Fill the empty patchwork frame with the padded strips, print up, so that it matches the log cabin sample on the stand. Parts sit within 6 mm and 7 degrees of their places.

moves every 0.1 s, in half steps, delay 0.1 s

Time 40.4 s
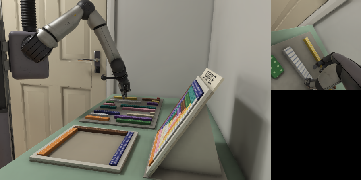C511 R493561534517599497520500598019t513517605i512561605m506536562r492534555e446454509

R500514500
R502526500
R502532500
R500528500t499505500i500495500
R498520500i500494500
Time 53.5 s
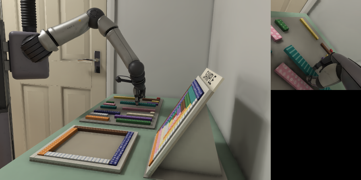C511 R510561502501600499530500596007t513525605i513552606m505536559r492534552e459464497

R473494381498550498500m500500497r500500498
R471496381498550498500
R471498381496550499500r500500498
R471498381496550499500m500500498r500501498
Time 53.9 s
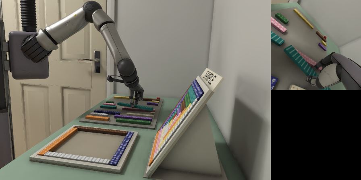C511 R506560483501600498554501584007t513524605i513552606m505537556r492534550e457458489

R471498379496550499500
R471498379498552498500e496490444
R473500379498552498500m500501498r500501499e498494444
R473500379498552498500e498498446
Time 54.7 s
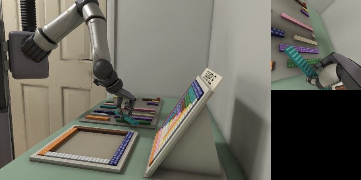C511 R497560443500600495591502541008t513524605i513552606m505538553r492536547e456456472

R473498379496550499500
R473498379498550498500
R473498381496550499500
R474500385496550499500
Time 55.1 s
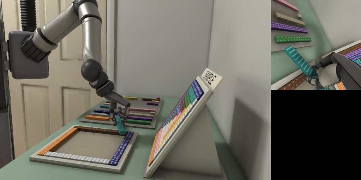C511 R493559423500600494599501513008t513524605i513552606m505538553r492536547e456458464

R475502394496546499500
R480506412498538498500
R485510435498528498500
R490508459498518498500
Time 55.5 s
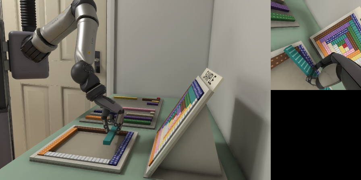C511 R489560405498600492599501487008t513524605i513552606m505538553r492536547e456462458

hold
R497500492
hold
hold
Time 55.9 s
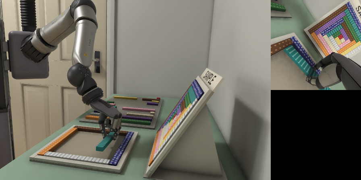C511 R488561400498600492598500479008t513524605i513552606m505538553r492536547e456463455

hold
R500512502
R502522502500502500500
R503524504
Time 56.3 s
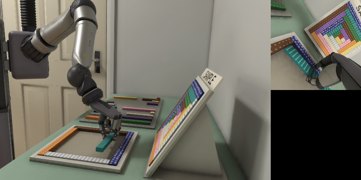C511 R488562400498600492598500479008t513524605i513552606m505538553r492536547e456464455

R503518508
R501514508504500499500
R501512506508500499500
R500510502512500496500
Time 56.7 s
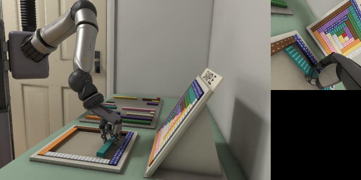C511 R489566400498600493598500478008t513524605i513552606m505538553r492536547e457466454

R498510500514500496500t501508498i501492497
R498506500509500495500t500503499i500497499
R498502502505500489500t500499500i500501500
R496496503499500478500t500498500i500502500
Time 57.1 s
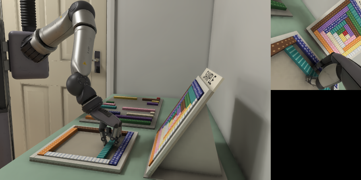C511 R489567400501600499598499478009t513523605i513552606m505538553r492536547e456467450

R495494505495500466500t500497500i500503500
R496492503492500461500t501496500i500504500
R502490500491500463500t501491500i500509500m500499504r500499504
R516492496492500473500t501493500i500507500m500499503r500498505
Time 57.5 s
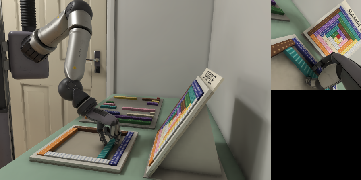C511 R489567401518598497596482478014t513520605i513556606m505538553r492536547e454467447

R527494494t500495500i500504499m500499506r500498505
R532498496m500500505r500499504
R528500496m500500505r500500503
R520502499m500500503
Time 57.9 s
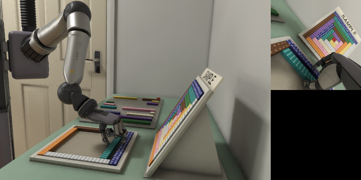C511 R493566399527596494594473479023t513513605i513562605m505536560r492533553e454469445

R514504500t500503499m500500502
Ri500499500r500500501
Rt500505500
Rt500505500
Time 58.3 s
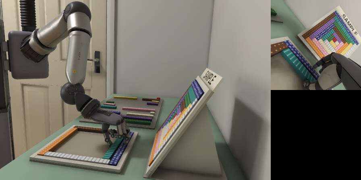C511 R495566399527596494594473479024t513512604i513562605m505536562r492534555e454469445

Rt500506500
Rt500506500
Rt500506500
hold
R502500500
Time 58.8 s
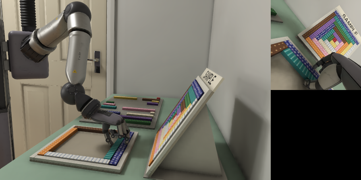C511 R495566399527596494594473479020t513516604i513561605m505536562r492534555e454469444

R502498500
hold
hold
Rt499503500
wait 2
R492498503
R486496504
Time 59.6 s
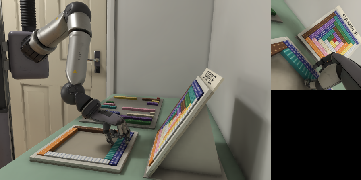C511 R495566399527596494594472479020t513516605i513561605m505536562r492534555e454469444

R486488504
R491476505t500500499
R499470518500490502500t500499500
R502468532499480504500
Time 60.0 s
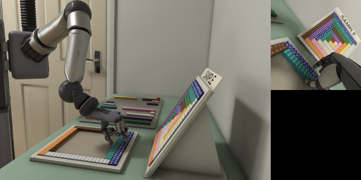C511 R493564400527596494594472479017t512519604i513561605m505536562r492534555e454468445

R507474548497468505500
R508482557495460507500e499482518
R511490565495456507500t501500500
R511494567495454507500
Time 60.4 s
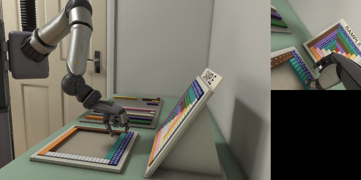C511 R495560407525597497597475497018t512518605i513561605m505536562r492534555e454465449

R512496569495452507500
R512498569495452509500
R514498569495452509500
R512498569495452509500
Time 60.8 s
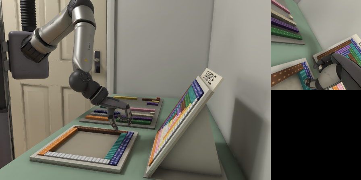C511 R497560418521598500595480523018t513518605i513561605m505536562r492534555e455463453

R514498569497452506500
R512498569495452507500
R512498569495452507500
R512498569495454509500
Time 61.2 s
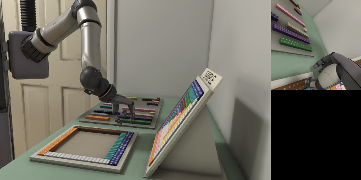C511 R499560429517599502586484549018t513518605i513561605m505536562r492534555e457463457

R512498569495454509500
R514498569495454509500
R512498569495452509500
R512498569495452507500
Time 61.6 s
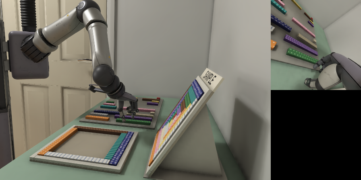C511 R501560440511599503571490570018t513518605i513561605m505536562r492534555e459463463

R512498569495452507500
R512498569495452507500
R512500569495452509500
R512500569495454509500
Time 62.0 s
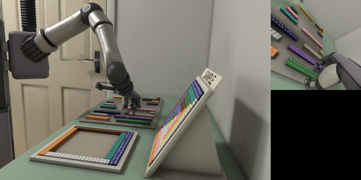C511 R503560452506600502549495587018t513518605i513561605m505536562r492534555e461465470

R511502565497458506500
R510502557497462506500
R506504546497470505500
R504506532498478502500e506510511
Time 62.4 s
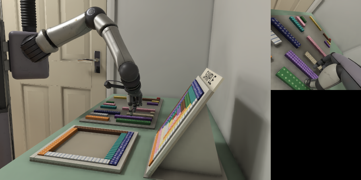C511 R505560461502600501530498595018t513518605i513561605m505536562r492534555e463467477

R503504520498488502500e503506504
hold
R499500504500498500500
R498498502
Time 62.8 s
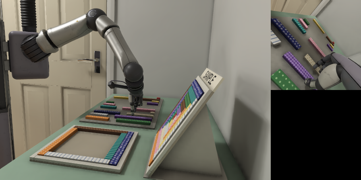C511 R506561465500600500521500598018t513518605i513561605m505536562r492534555e464468479

hold
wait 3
R496498501
hold
hold
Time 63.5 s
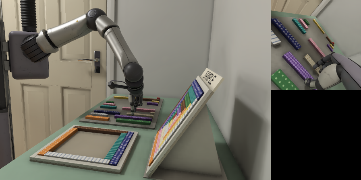C511 R506561465500600500520500598018t513518605i513561605m505536562r492534555e464468478

R498498500
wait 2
R496512501
R494526499
R494532499
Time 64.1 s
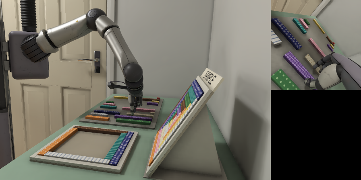C511 R505562465500600500520500598018t513518605i513561605m505536562r492534555e464469478

R496528499t500504500i500497500
R498518500t500505500i500496500
R498510502t500505500
Rt500505500i500496500
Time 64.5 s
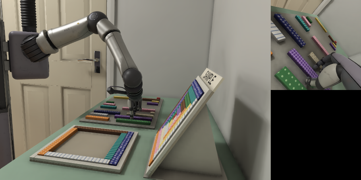C511 R505567464500600500520500598013t513521605i513558605m505536562r492534555e465471477

Rt500504500i500496500
Rt500504500i500496500
R498498500t500505500i500496500
R498484500t500503500i499500500
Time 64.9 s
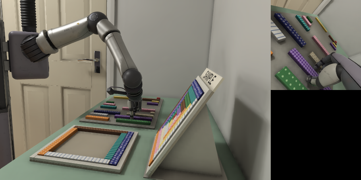C511 R505567464500600500520500598009t513524605i513555605m505536562r492534555e465472477

R495470495t500505499i500496499
R480458473500500502500t500508497i501491497m500500498r500500498
R460458445501502504500m500500497
R442468417501502506500t500509497i501490497r500500497
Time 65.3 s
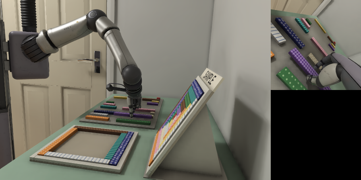C511 R504563463500600500520500598007t513526605i513555605m505536562r492534555e464470477

R431482399501502506500t501509498i501491498m500500497
R422492388501500508500r500500498
R419496384m500500497r500500498e492508426
R419498382501500508500e491514422
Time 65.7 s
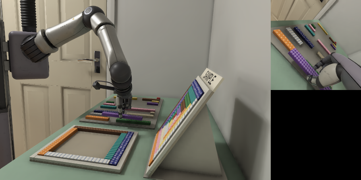C511 R492560446496600501521500598006t513526605i513554605m505536558r492534552e463468470

R419498384m500500497r500500498
R424502393501500508500
R434502406m500500498r500500498
R449506426501500506500
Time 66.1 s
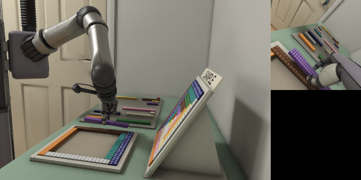C511 R480560427493600502521500598006t513526605i513554605m505536555r492534550e461470458

R462508449
R478508471m500501499r500501499
hold
hold
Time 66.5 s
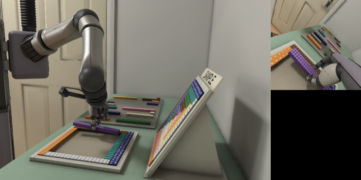C511 R474561418491600502521500598007t513526605i513554605m505537553r492534548e460474451

hold
Rr500501499
hold
R498504502
R498516502
R498524500
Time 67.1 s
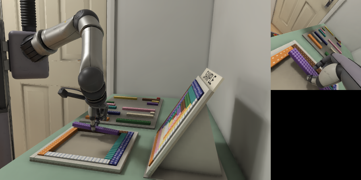C511 R474562418491600502521500598007t513526605i513554605m505537553r492536547e460474450

R504522499500498500500
R506516499499498496500
R504512501497500492500
R500512502496500488500
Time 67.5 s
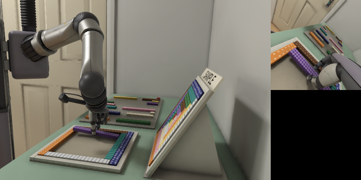C511 R474565418492600502520500598007t513526605i513554605m505537553r492536547e460477449

R498510502496500484500
R498508502500500486500t500505499i501495499
R498504500505500489500t499500500i500500501
R498498498513500494500t500499500i500502500
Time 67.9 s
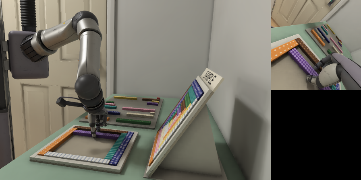C511 R474567418499600501521499598008t513526605i513554605m505537553r492536547e459476448

R499494496525500492500t500497500i500503500
R500490498535500493500t500496500i500503499
R498490500539500492500t500493500i500506500m500500502r500499502
R500492512533500493500i500504500m500500505r500499504
